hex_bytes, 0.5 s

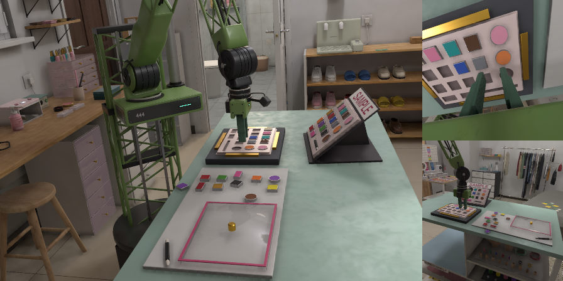R 58 449 1207, 0 100 0, -23 0 -97, 30. Base. Camera 495, -3 34 94, 100 10 0

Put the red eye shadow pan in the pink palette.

5E6D9A7F87F38017D3B6C800800800
